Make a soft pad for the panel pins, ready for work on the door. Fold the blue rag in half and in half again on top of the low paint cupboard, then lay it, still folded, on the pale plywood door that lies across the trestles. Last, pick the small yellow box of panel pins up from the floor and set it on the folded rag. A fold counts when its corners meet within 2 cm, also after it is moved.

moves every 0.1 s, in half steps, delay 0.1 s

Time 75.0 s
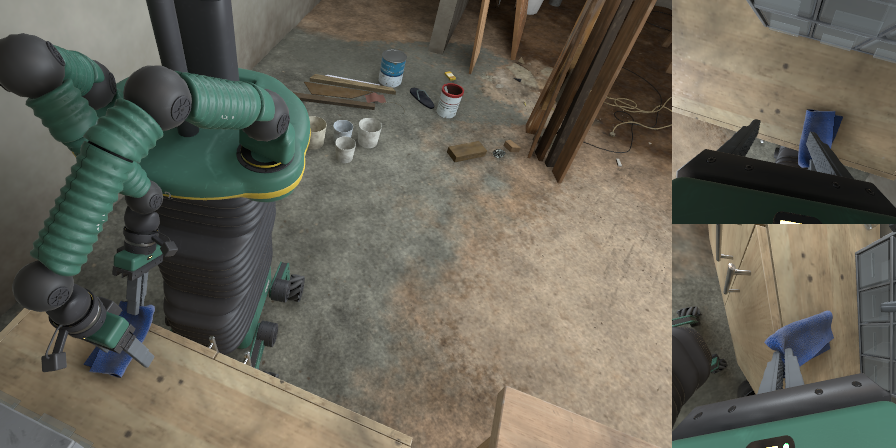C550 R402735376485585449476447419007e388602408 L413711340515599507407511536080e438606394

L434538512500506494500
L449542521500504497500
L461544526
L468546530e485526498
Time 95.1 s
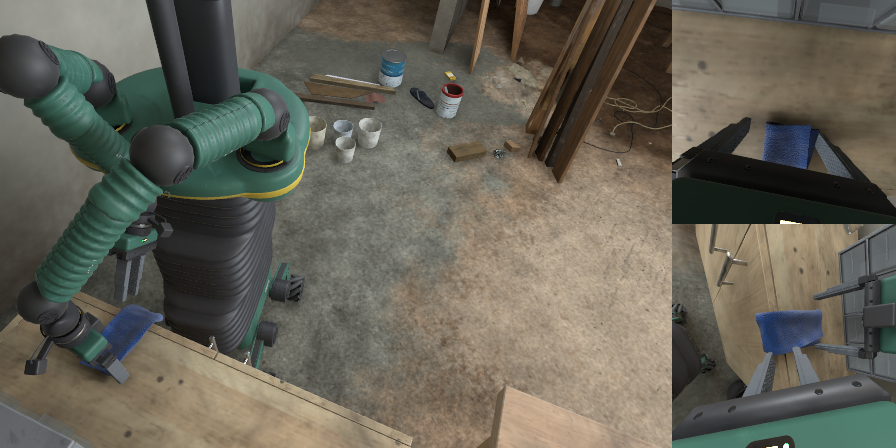C550 R396730382482579441477438425032e387603407 L392738346502600503413500550110e440622383

R498512489
R498510491
R498510491
R499506496
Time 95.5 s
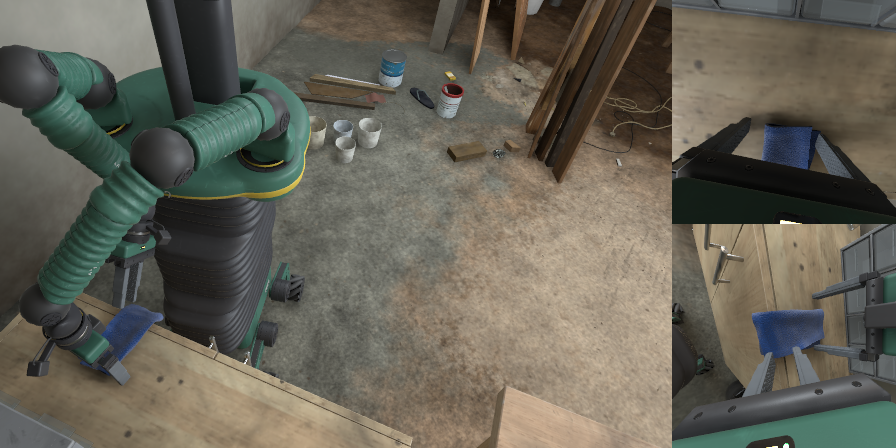C550 R395733379482579441477438425032e386606405 L392739346501600503413500550110e440623383

hold
hold
R502488509502500499500 L501502504
R505480515506500498540
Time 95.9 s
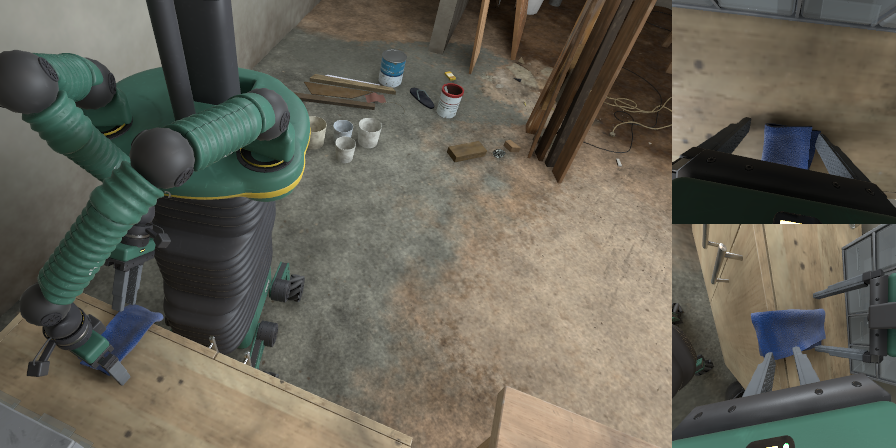C550 R395734378482579441477438425032e386607404 L392739346501600503413500550110e440623383

R507484523506500498540
R507494526504500499540
R505514515500500500500 L501502502
R502530499497500500500
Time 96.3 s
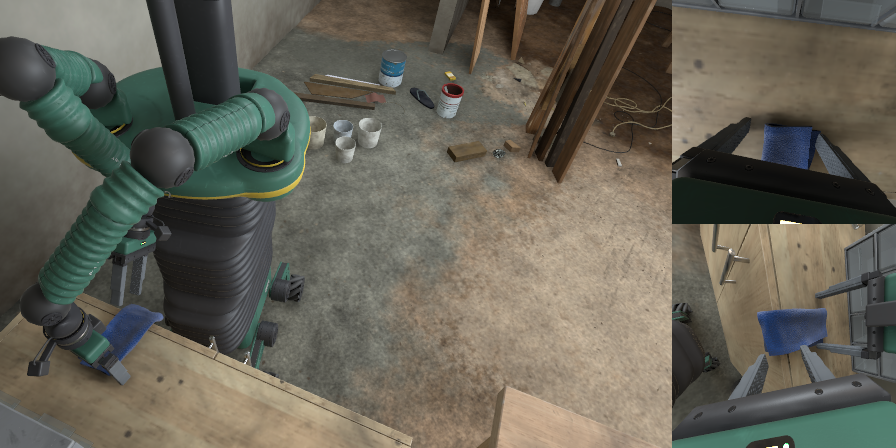C550 R396732382483581443477441423056e385603406 L392739346501600503413500549110e440623383

R496538490496500501500
R495538485496500501500
R495530488
R498522494498500501500
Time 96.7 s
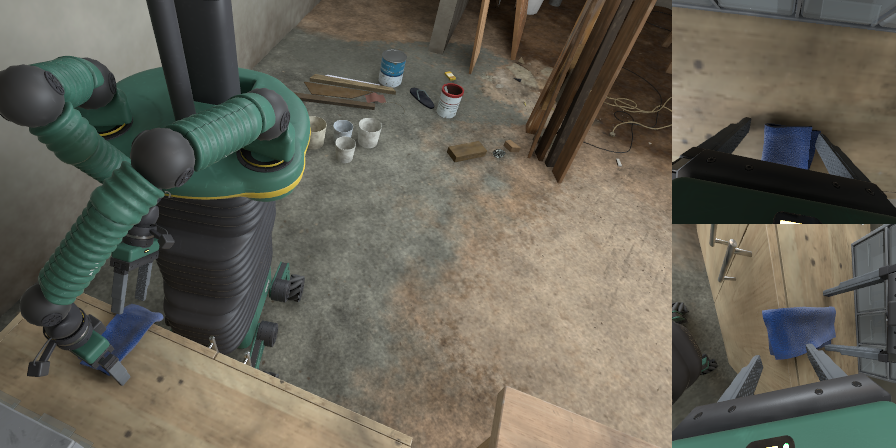C550 R396738381483580442477439424074e387612401 L392739346501600503413499550110e440623383

R497516497
R499512498
R500508500
hold
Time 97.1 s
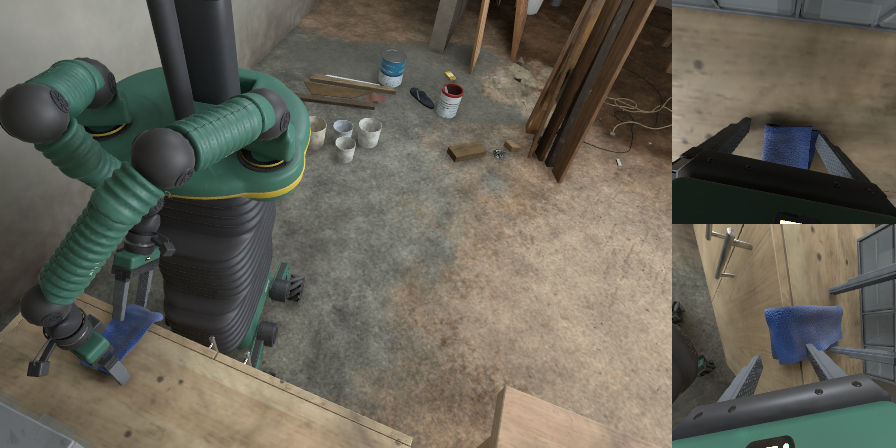C550 R396744380482579441477439424074e388617398 L392739346501600503413499550110e440623383

R501498504
R502498509
R502498509
R504498510
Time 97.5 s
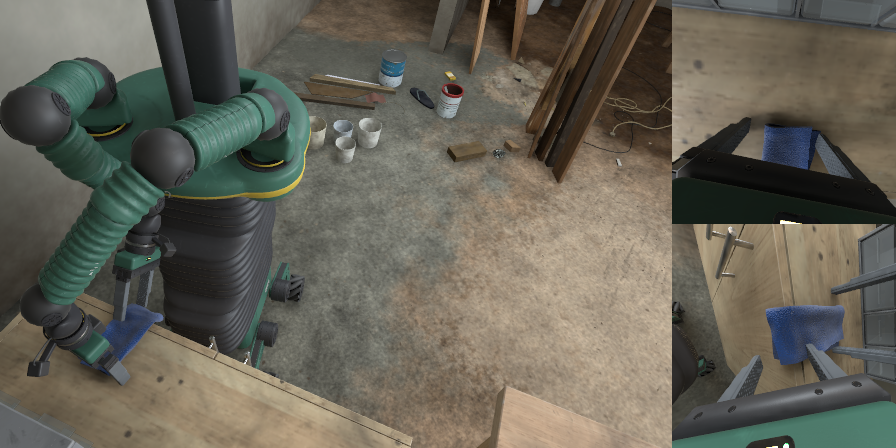C550 R396744380482579441477438425074e389618398 L392739346501600503413499550110e440623383

R504498510
R502498511
R501498510
R502498509
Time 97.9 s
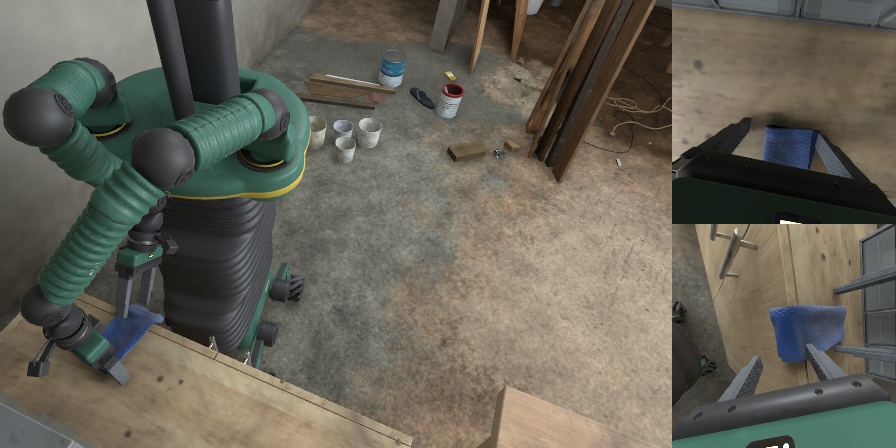C550 R396744382482579441478438424074e390619398 L392739346501600503413499550110e440623383

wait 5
R498498501
hold
hold
hold
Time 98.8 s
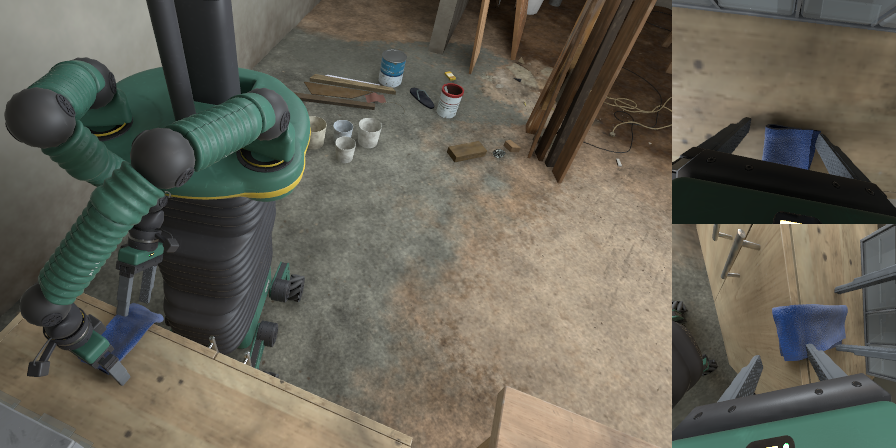C550 R397744383482579441477438424074e390619398 L392739346501600503413499550110e440623383

R500490500
R497484497
R496484490
R494490481
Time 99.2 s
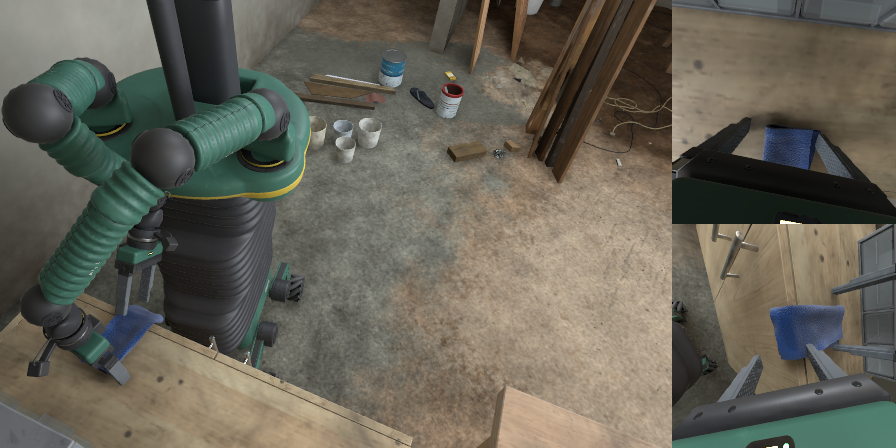C550 R397743383482579441478439424074e389617399 L392739346501600503413499550110e440623383

R494500484
R496508490
R499512496
R500512500
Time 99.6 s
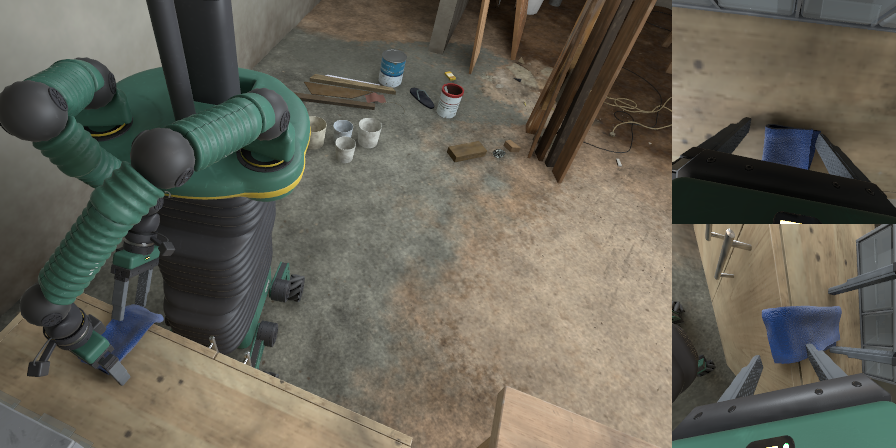C550 R396743379482579441477439424074e388616399 L392739346501600503413499550110e440623383

hold
hold
R502500506
R502500509
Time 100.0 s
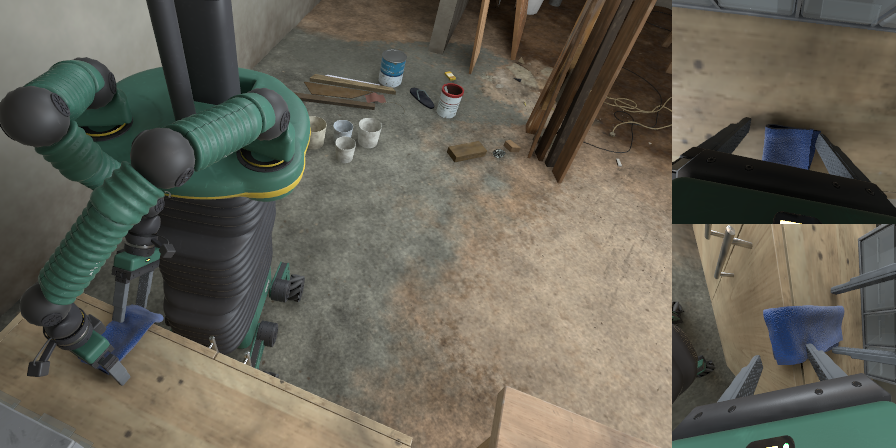C550 R396744379482579441477438425074e388618398 L392739346501600503413499550110e440623383

R502500511
R503498513
R503498513
R504498510
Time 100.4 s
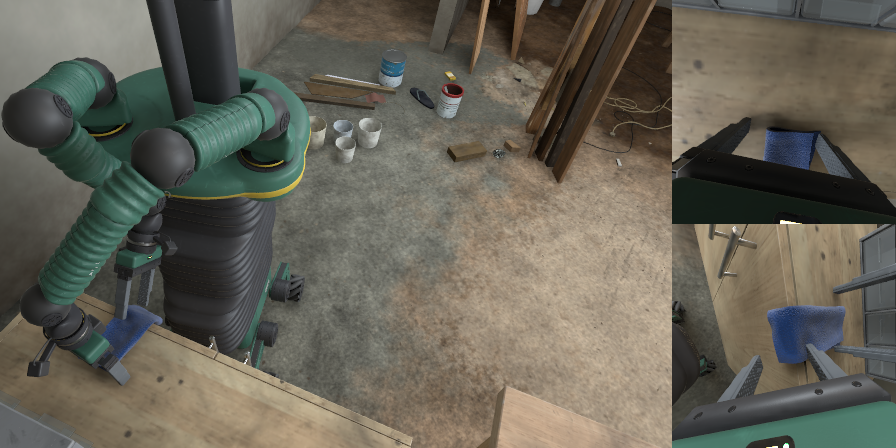C550 R396744382482579441478438425074e389619398 L392739346501600503413499550110e440623383

hold
R500498503
hold
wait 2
R501488502
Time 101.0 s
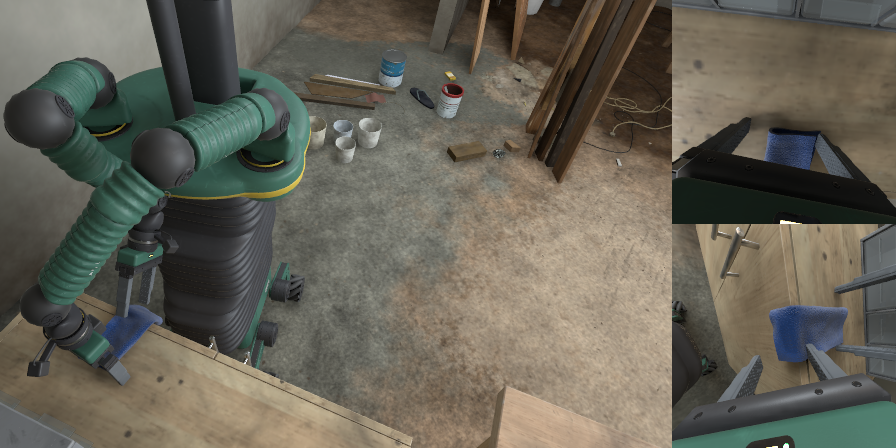C550 R396744382482579441477438424074e390619398 L392739346501600503413499550110e440623383

R502478499500502500526
R506480489496508501500
R513490475491514502500
R518502469488518505500
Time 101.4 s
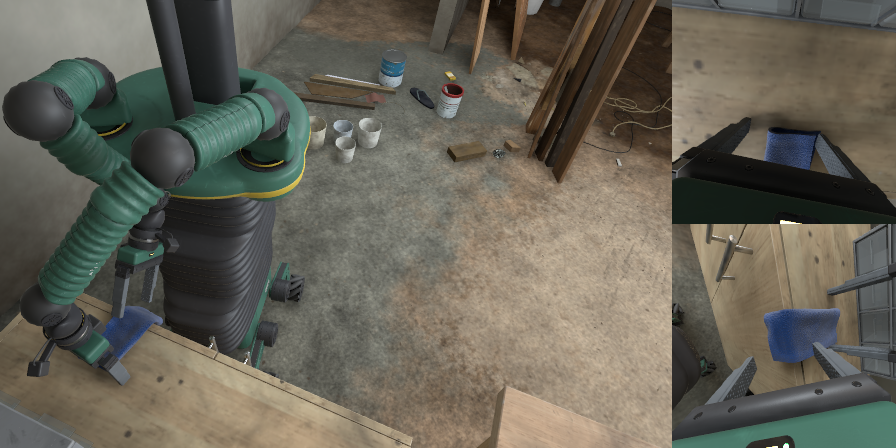C550 R397741381480578440475437427100e390616399 L392739346501600503413499550110e440623383

R518508466488520505500
R510508465490516504500
R498504467494508502500
R491500471
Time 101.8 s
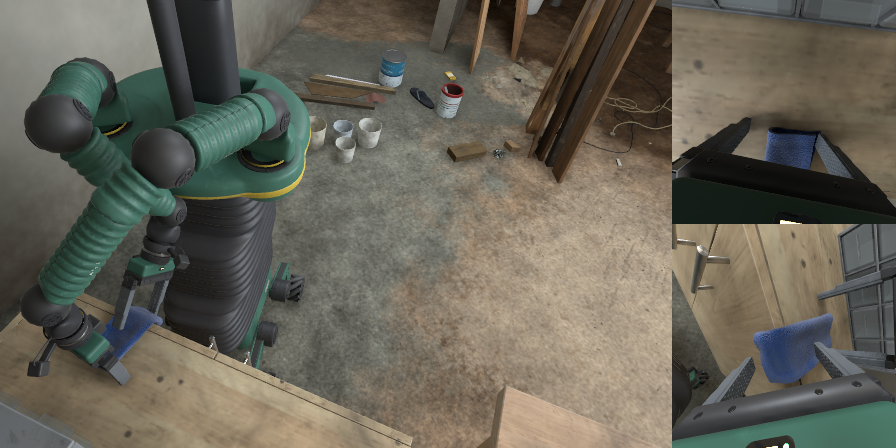C550 R400743374471573438469431434100e396622398 L392739346501600503413499550110e440623383

R489498475
hold
R497498497
hold
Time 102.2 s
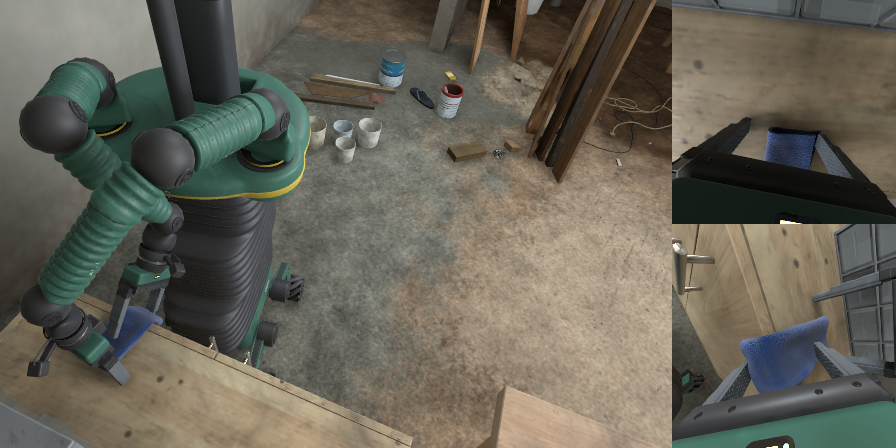C550 R399744369470572438468431435100e394622398 L392739346501600503413499550110e440623383

hold
L500502500
R498498501 L498502494
L495502491
L495502491
L495502491
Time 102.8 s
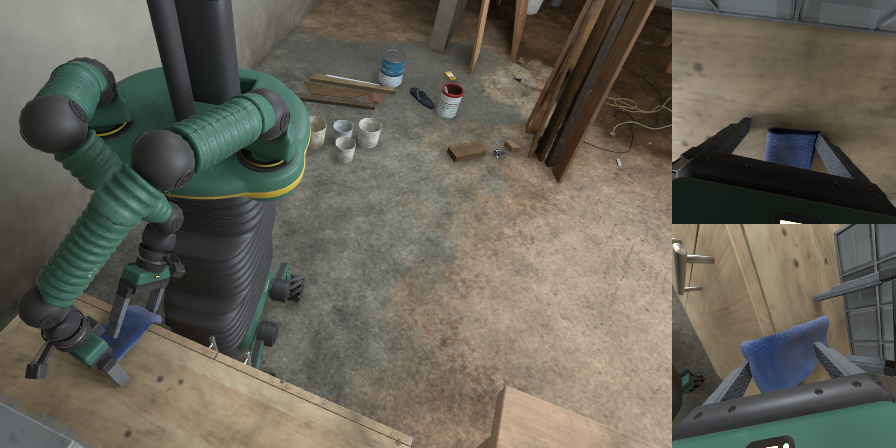C550 R399744369470572438468431435100e394622398 L392739345501600503413499550110e439624383

L496502490
hold
hold
hold
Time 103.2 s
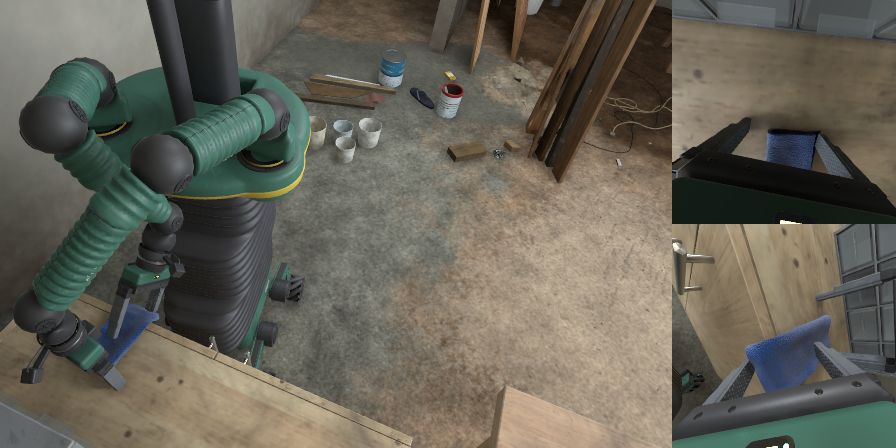C550 R398744369470572438468431435100e394622398 L391739343501600503413499550110e439626382

R500496500
R496486498
R493476498
R494474500
R497476500
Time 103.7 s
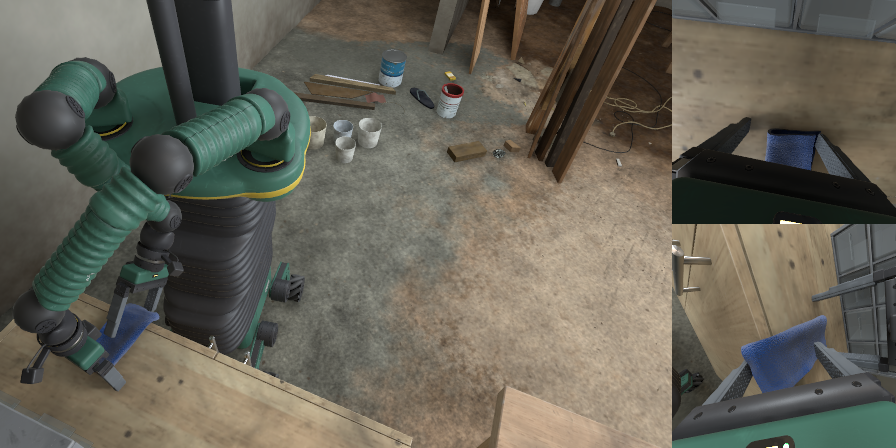C550 R398741369470572438468431435100e393619398 L391739343501600503413499550110e439626382

R498478501
R501478504500502500497
R502480506
R502482506500500500490
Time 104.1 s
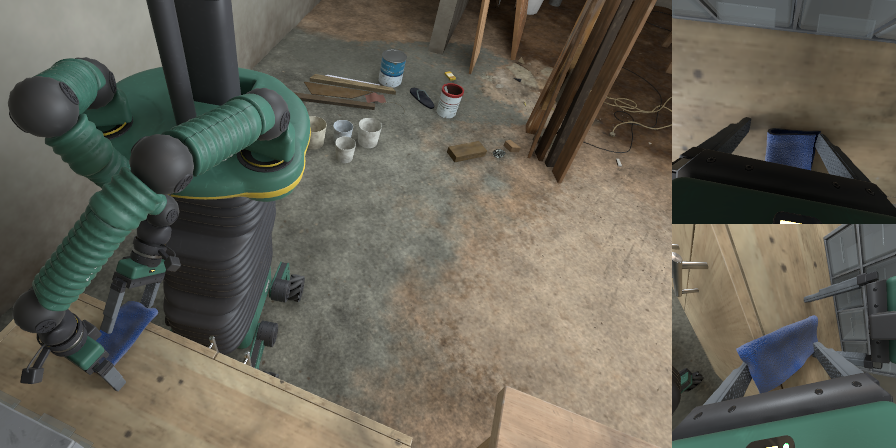C550 R398737369470572438468431435097e392615400 L391739343501600503413499550110e439626382

R501486507
R501488507500500500484
R504490507
R505492509500500500480
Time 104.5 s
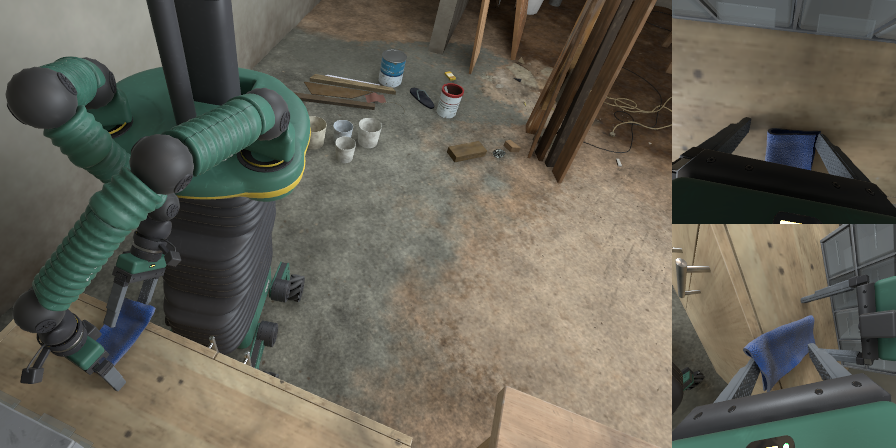C550 R398734370470572438468431435073e392612402 L391739343501600503413499550110e439626382

R505500512
R505506512500500500479
R506510513
R505510512
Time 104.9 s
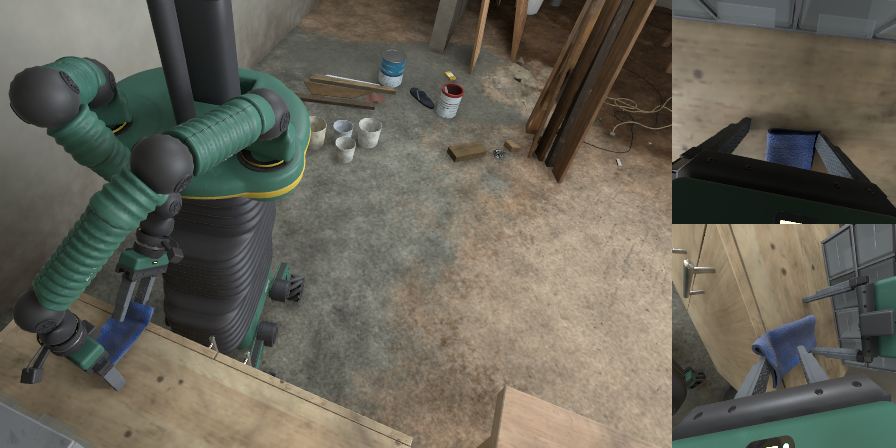C550 R399734372470572438468431435039e393612402 L391739343501600503413499550110e439626382

R504506507
hold
hold
R498498501500500500492
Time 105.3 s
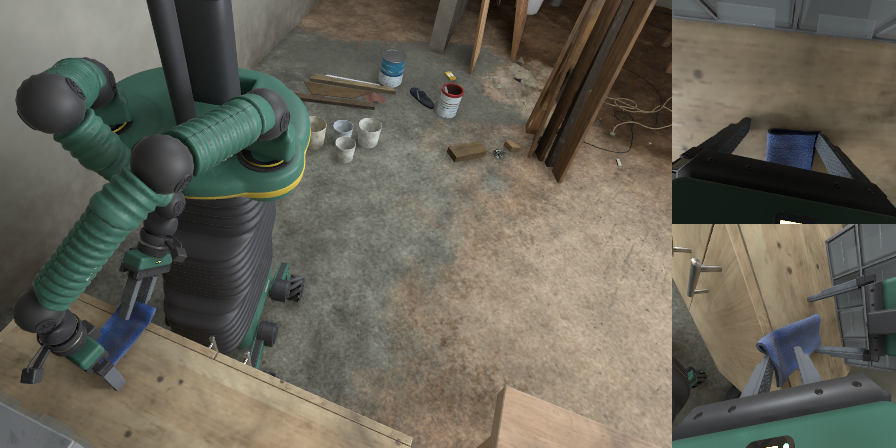C550 R400736374470572438468431435036e395614401 L391739343501600503413499550110e439626382

hold
hold
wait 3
R503500503500500500493
R502504506500500500485
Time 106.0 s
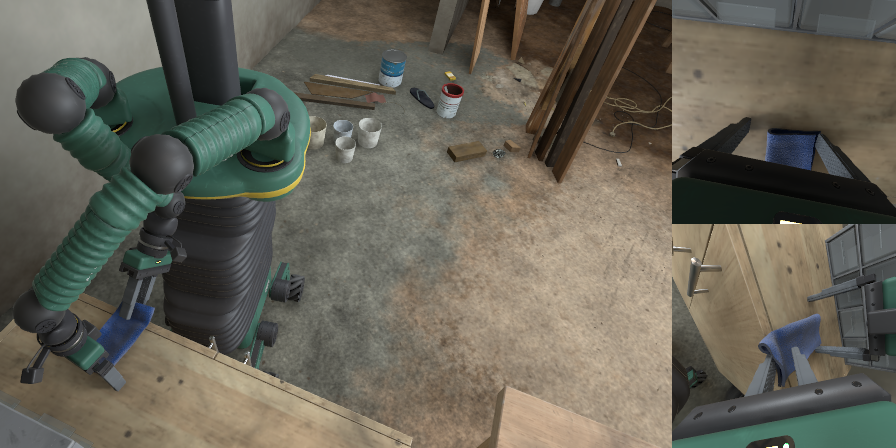C550 R400736374470572438468431435028e394614401 L391739343501600503413499550110e439626382

R504504507
R502504506500500500487
R502504506
R501502504
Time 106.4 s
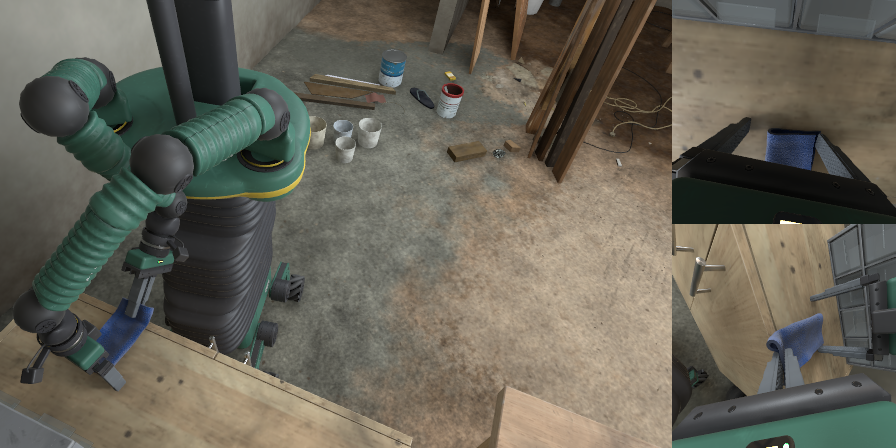C550 R401737375469572438468431435005e396616401 L391739343501600503413499550110e439626382

hold
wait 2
L500500500
L500490500
L503474500
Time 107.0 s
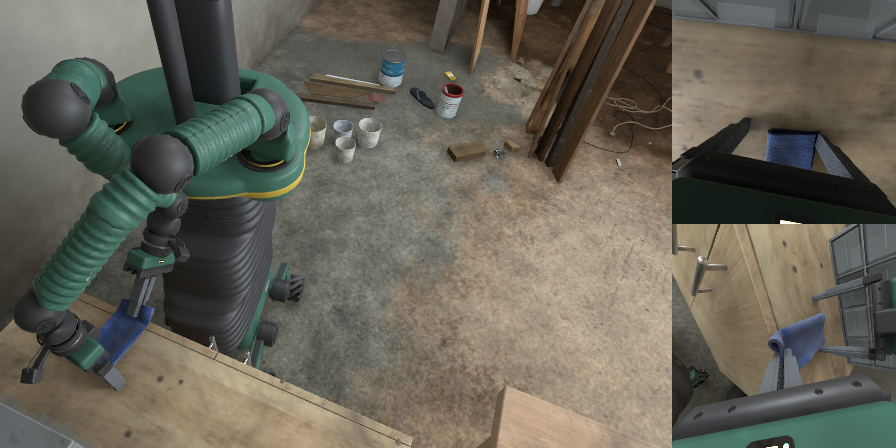C550 R401737375469572438468431435005e396616401 L391739343501600503413499550110e439626382

R500498503 L509454498
L518440493
L537432481
L556430467e547468496
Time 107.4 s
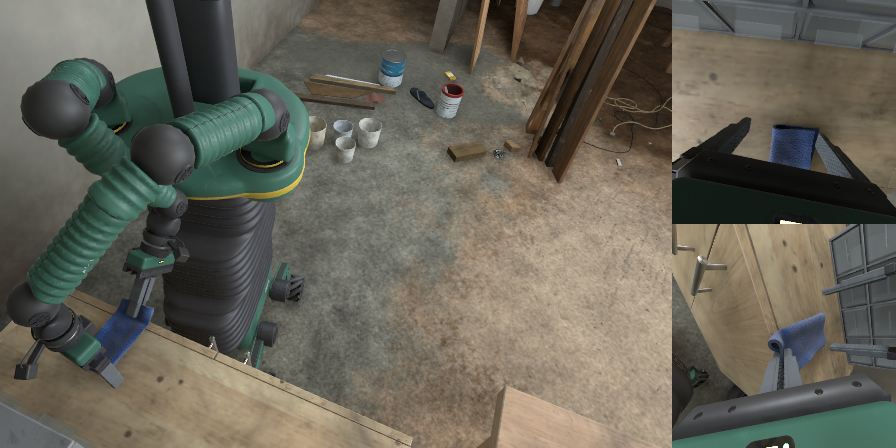C550 R401737375470572438468431435005e396616401 L393731342502600503413500550110e441620384

R500494500507500496500 L571430462
R499488498515500493500 L577432467
R499484498522500489500 L584434480501494502500
R496480498529500485500 L591442495501488504500
